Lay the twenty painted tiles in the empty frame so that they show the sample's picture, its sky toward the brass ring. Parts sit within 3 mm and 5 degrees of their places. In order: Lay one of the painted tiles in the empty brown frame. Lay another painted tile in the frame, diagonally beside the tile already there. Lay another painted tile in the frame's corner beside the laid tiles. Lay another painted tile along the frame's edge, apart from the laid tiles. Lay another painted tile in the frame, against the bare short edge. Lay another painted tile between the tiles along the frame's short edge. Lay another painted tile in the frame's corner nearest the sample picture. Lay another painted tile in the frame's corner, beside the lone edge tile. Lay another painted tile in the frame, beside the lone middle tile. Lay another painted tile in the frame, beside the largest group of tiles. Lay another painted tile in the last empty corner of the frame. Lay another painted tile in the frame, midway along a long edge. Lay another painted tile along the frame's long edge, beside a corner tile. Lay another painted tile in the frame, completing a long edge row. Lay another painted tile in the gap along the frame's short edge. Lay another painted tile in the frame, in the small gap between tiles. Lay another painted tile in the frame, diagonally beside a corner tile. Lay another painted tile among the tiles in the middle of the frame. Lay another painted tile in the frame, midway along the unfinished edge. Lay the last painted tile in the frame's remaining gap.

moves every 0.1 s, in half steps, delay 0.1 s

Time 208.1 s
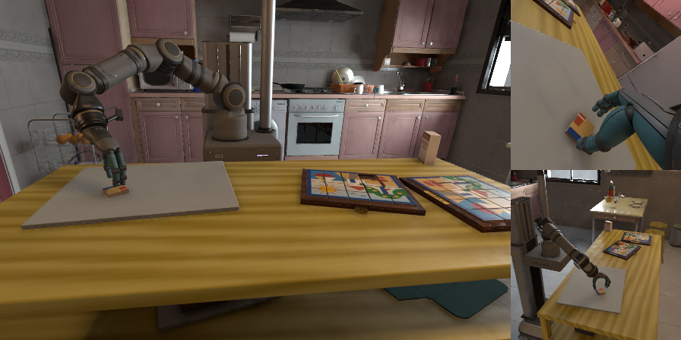C519 R421556395501600500570499428051t512507605i518571605m503571605e429489481

hold
hold
hold
hold
hold
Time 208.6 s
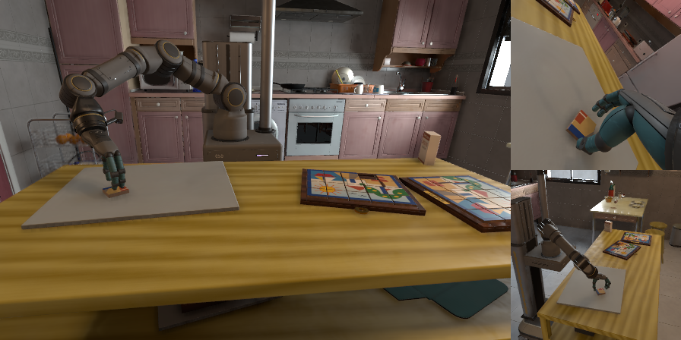C519 R421557395501600500569499428051t512507605i518571605m503571605e429489481

hold
R502500500
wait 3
R502514500
R502526500498500502500
R502528500
R500520500
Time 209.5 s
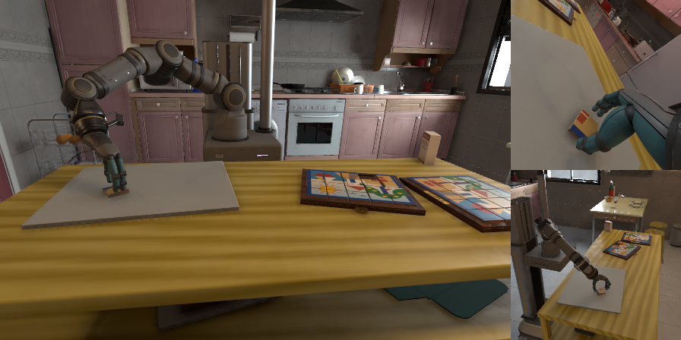C519 R421560395501600499569499428051t512507605i518571605m503571605e428490481

R500510500500500500500
hold
hold
R500502500t501503500i500497500m500497500
R500504500t501509500i500491500m500492500
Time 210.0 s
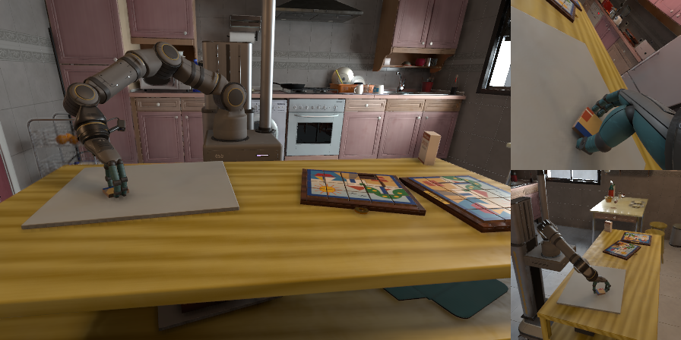C519 R421561395500600499569499428050t512507604i518571605m503571605e428490481

Rt501503500i500498500m501500500
Rt501507500i500498500m501500500
Rt501507500i500499500m501500500
R502500498m500498500
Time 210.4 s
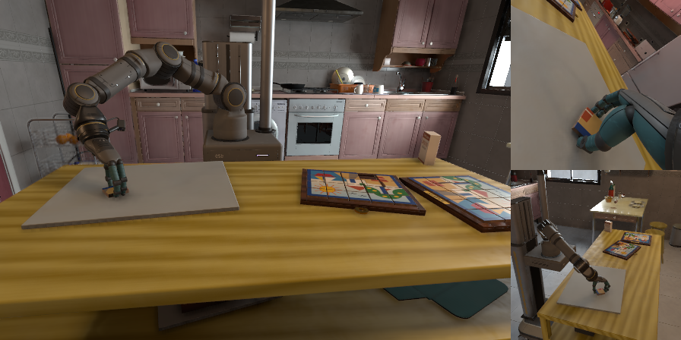C519 R421561395500600499569499428045t512510605i518566605m504568605e428490481

R502488498
R504472500i500498500
R518462503500504500500i500496500m500498500
R541460507500508500500t500504499
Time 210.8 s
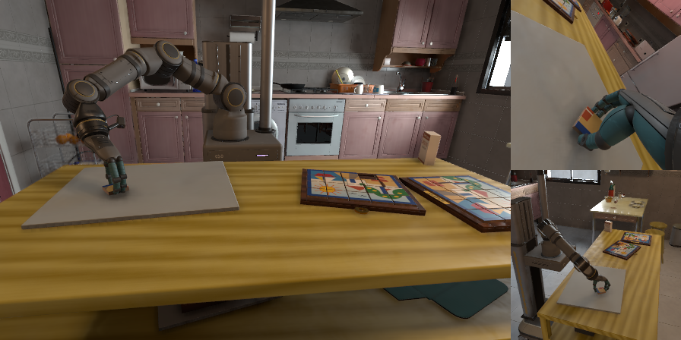C519 R422558395500600499569499428041t513512605i518566605m504567605e429488482

R575460512498514498500t500505499
R604460516498518498500
R626472520500520498500e547424540
R638486521500524498500
